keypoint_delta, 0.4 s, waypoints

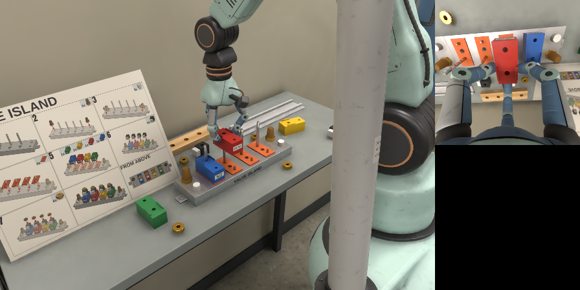R -1 463 782, 3 100 -3, -100 2 -8, 36, tips 0 -28 146, 22 13 146, -20 13 146. Base. Camera 586, -2 54 84, 100 3 0

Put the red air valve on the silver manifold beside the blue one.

R501531501485500498514499500t501508497i487489493m505499499 B500500500
